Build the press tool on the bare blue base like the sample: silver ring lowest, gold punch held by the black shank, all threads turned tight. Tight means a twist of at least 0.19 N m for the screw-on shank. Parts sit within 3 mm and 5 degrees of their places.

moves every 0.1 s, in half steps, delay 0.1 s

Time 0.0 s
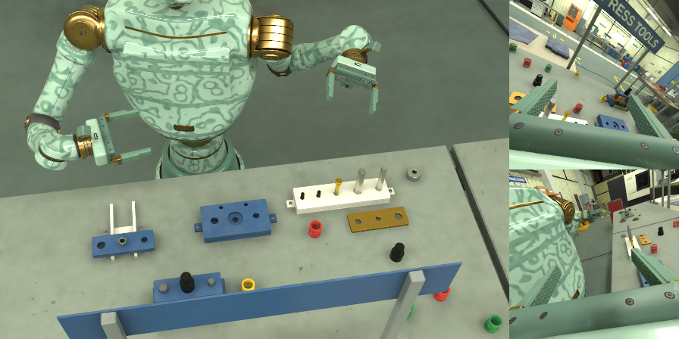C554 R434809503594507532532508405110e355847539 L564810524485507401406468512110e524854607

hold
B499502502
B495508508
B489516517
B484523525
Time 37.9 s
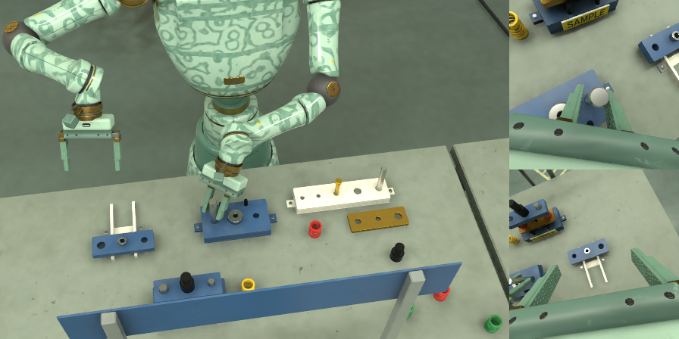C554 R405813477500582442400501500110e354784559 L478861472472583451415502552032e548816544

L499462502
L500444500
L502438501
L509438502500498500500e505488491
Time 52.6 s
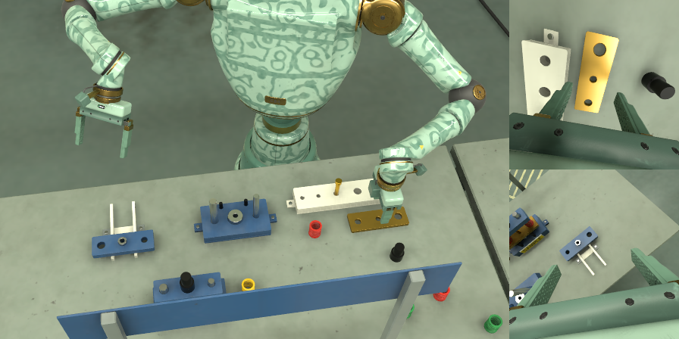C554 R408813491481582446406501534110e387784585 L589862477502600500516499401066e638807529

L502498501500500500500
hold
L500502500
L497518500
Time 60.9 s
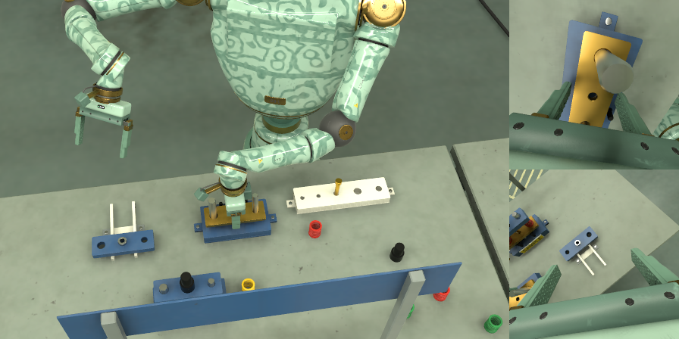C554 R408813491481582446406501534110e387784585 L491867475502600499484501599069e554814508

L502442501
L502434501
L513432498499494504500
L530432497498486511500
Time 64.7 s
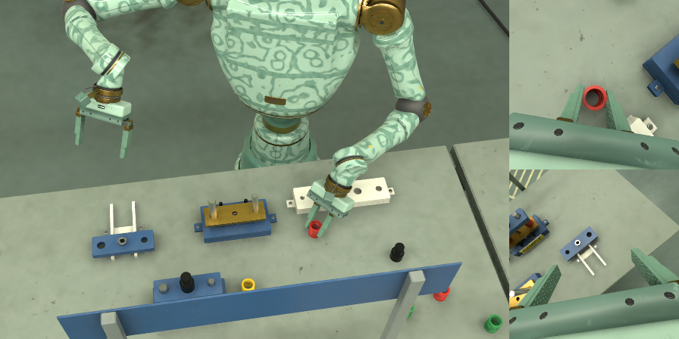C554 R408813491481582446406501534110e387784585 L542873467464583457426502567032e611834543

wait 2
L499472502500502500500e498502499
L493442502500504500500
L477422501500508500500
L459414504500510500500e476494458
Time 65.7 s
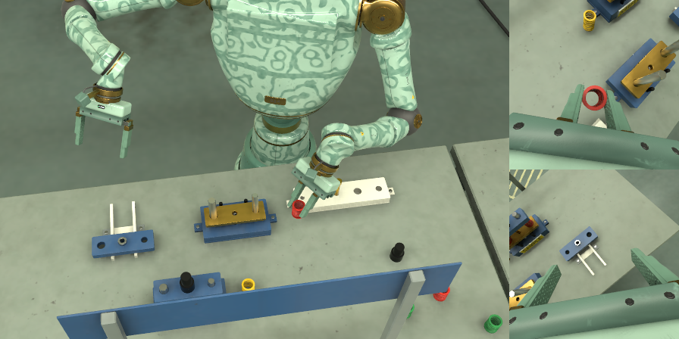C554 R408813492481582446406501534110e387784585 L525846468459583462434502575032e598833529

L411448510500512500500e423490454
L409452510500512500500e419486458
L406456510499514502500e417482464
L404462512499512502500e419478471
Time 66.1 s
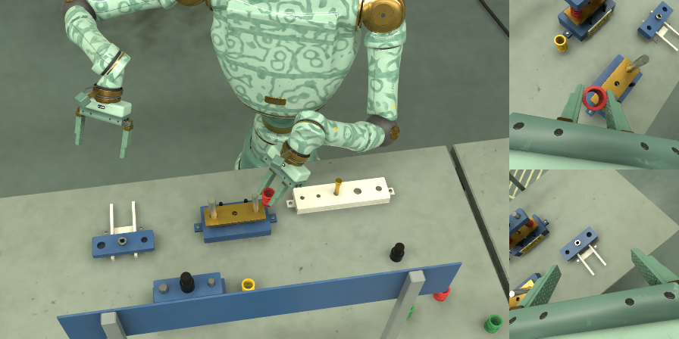C554 R408813491481582446406501534110e387784585 L502835470456583466442502581032e581830519

L402470512502512501500e419476477
L399478512502512501500e421474481
L402492512499512502500e428476488
L409508510499512502500e440478495
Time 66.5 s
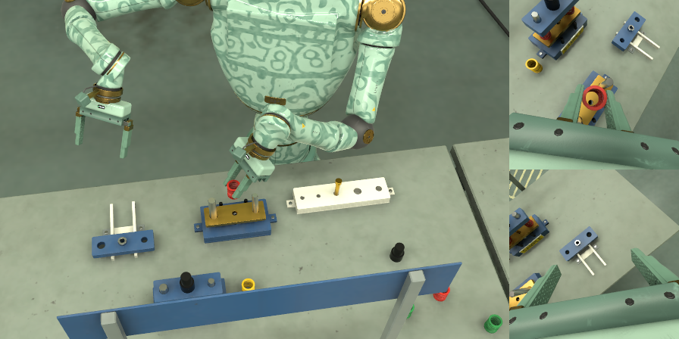C554 R408813491481582446406501534110e387784585 L481832472453583471449501586032e564824515

L438530507499508502500
L472544505499504502500
L495532503
L503512500
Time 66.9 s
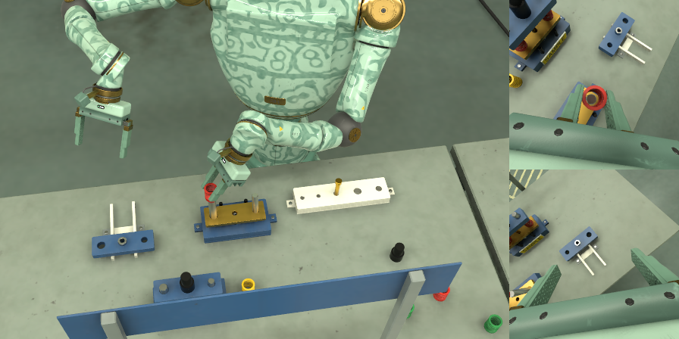C554 R408813491481582446406501534110e387784585 L475839472452583472452502588032e560823515

hold
hold
L502512501
L502522501
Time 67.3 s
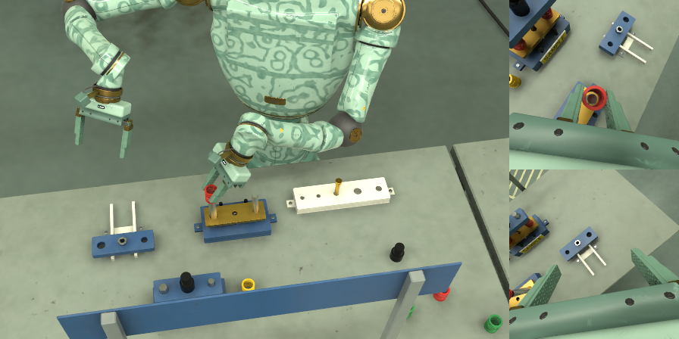C554 R408813491481582446406501534110e387784585 L475841472452583472452502588032e560824516

L503524500
L502518501
L502510501
hold
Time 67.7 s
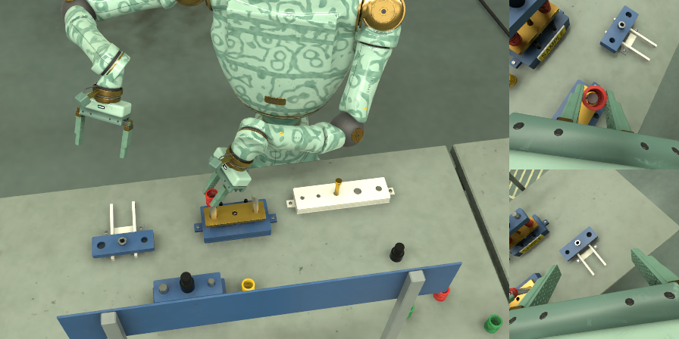C554 R408813491481582446406501534110e387784585 L475844472452583472452502588032e562825517

hold
L500522500
L500546500
L502556501e508514515
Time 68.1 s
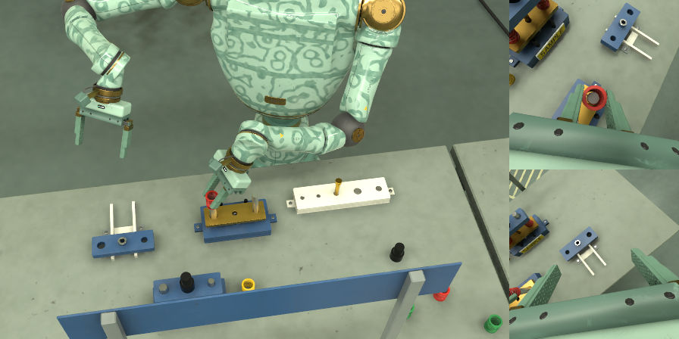C554 R408813491481582446406501534110e387784585 L475849472452583472452502588032e563826517

L502554501e507514517
L502546501e506510511
L502536501e505506507
L502520501
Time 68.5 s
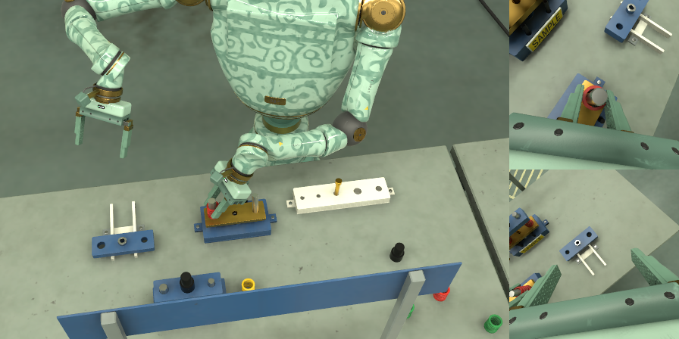C554 R408813491481582446406501534110e387784585 L475860472452583472452502588032e564828520

hold
hold
L500502500
L500502500501502498513
hold
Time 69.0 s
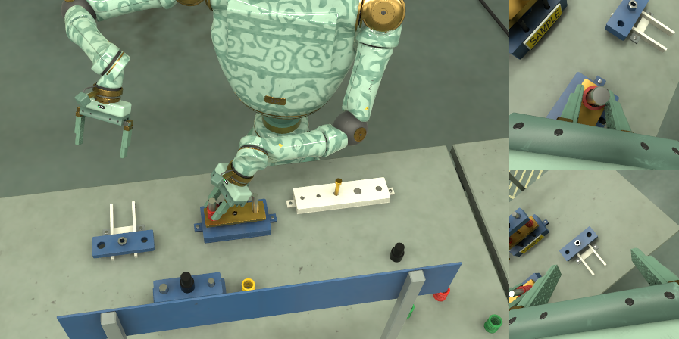C554 R408813492481582446406501534110e387784585 L475860472452583472452502588032e564828520

L500502500500500500500
hold
L500494503
L500474500
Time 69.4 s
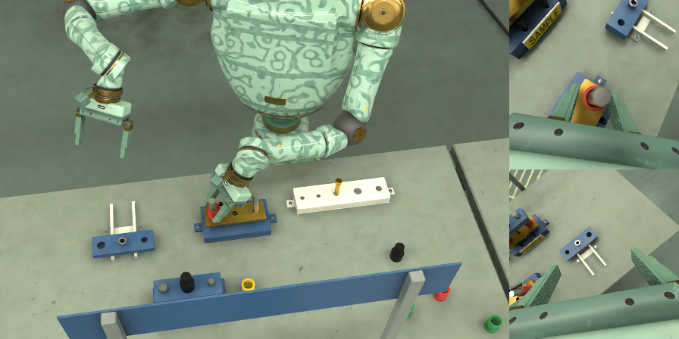C554 R408813491481582446406501534110e387784585 L475861472452583472452502588045e564828520

L500450500
L500436500500498500500
L504432498500494500500e485490492
L517422493500486500500e484492494
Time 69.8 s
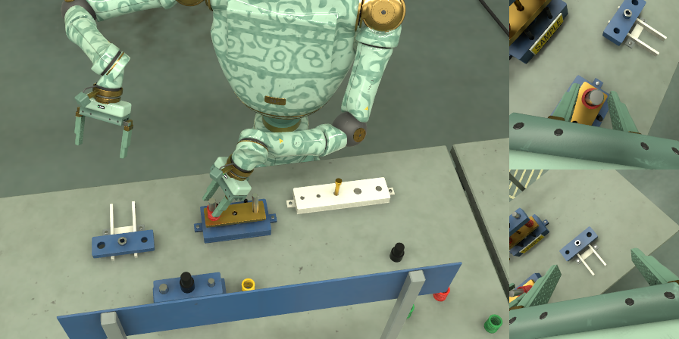C554 R408813491481582446406501534110e387784585 L475850472452583472451502587045e562826518

L533416487499476502500e488494495
L559428475499472502500e505498497
L583448466500470500500e523506499
L597472463500468500500e538512502
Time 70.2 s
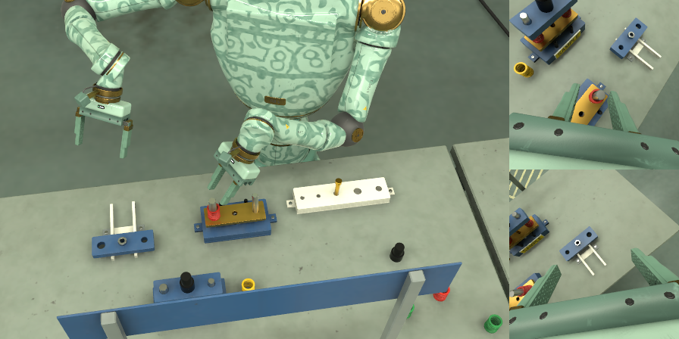C554 R407813492481582445406501534110e387784585 L487832468458582462435501576045e564826517

L604494461500468500504e550518507
L607506461498468499500e557518510
L605514462498470499500e559518515
L604520461499470502500e561516516
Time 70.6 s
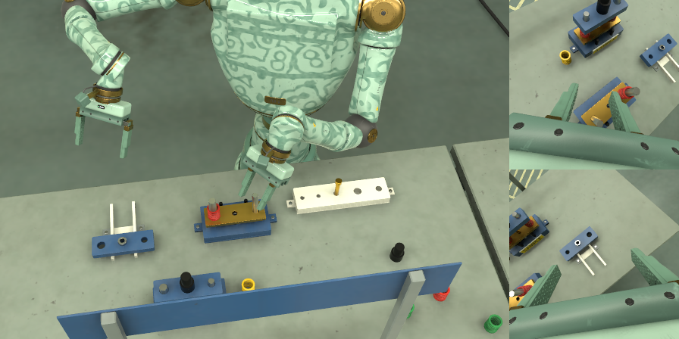C554 R408813491481582446406501534110e387784585 L506832461466582453421502561049e575830519

L602524462499468502503e561514516
L602526462498468499500e559510517
L604526464498470499500e558506519
L603528465498470499500e557504520
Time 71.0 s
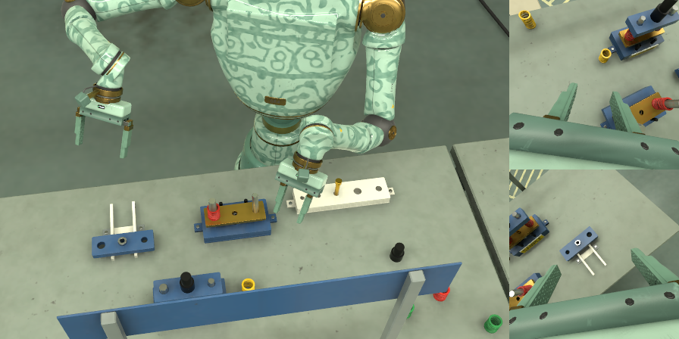C554 R408813491481582446406501534110e387784585 L532837452478581445408502539052e588832524

L600530465498470499504e554502518
L600530465498470499500e551500518
L600530465497470500500e548500518
L600530465497470500500e544498517
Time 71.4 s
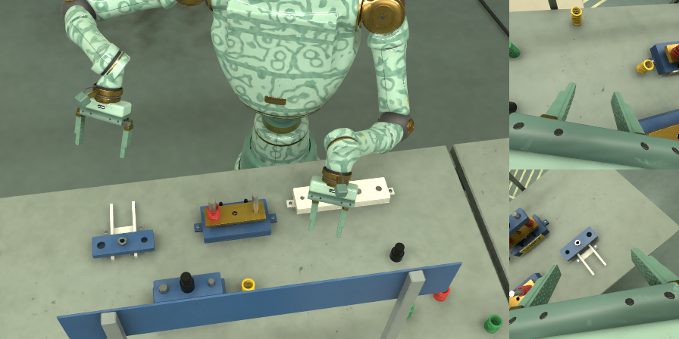C554 R408813491481582446406501534110e387784585 L551843446490580441402502520056e600832528

L601532467500470500500
L600532468500468500500
L601530467498468499500
L601530467498470499500
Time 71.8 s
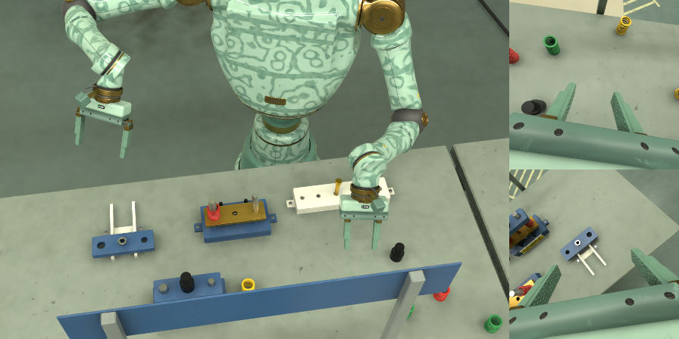C554 R408813491481582446406501534110e387784585 L573850439503579439400502497056e608831530

L601528467497470500500e522492506
L600526468497470500500
L601526469498470499500
L600522468497470497500
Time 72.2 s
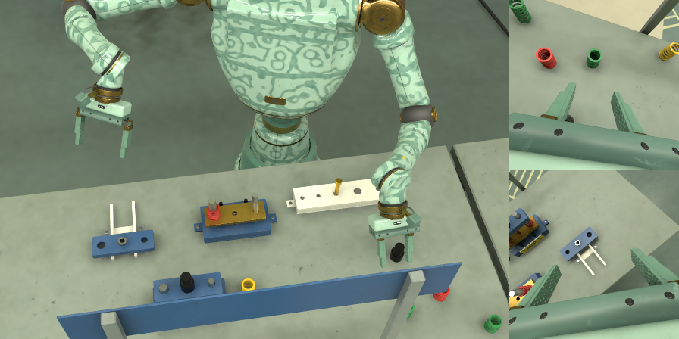C554 R408813492481582446406501534110e387784585 L596856432517578440403501475056e613828530

L600520468497470497500
L585514473498474499500
L567508479500480500500e500492484
L536502489500490500500
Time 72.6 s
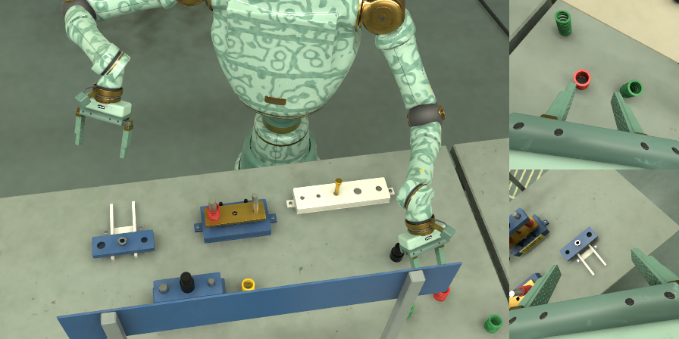C554 R408813491481582446406501534110e387784585 L616859426529577444410502456056e615825527

hold
hold
hold
hold
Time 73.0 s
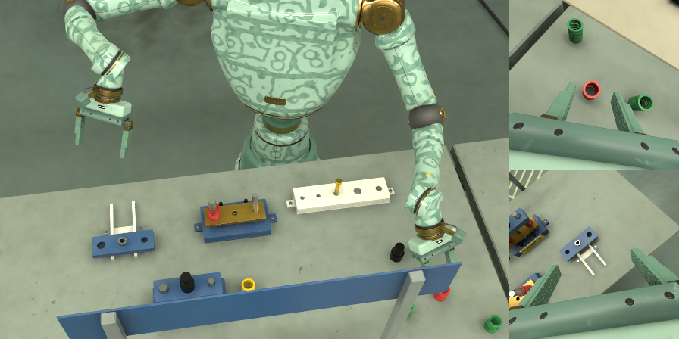C554 R408813492481582446406501534110e387784585 L619859425531577445412502453056e615825526

hold
L508514488
L515528476498500499500
L514534478
L506536487
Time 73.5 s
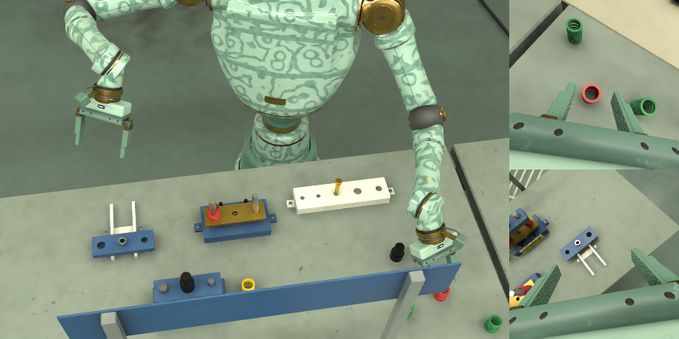C554 R408813491481582446406501534110e387784585 L621864421532577444412502453056e614824524

L501534496
L500532500
L502520501
hold
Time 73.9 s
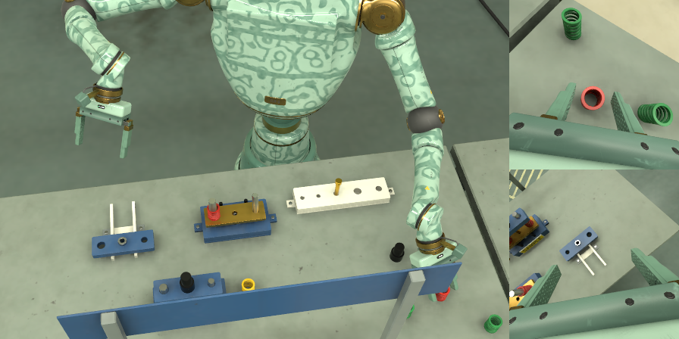C554 R408813492481582446406501534110e387784585 L622871421531577444412502453056e613824523

hold
L499498502500500500460
L499498502500500500460
L500500500500500500460
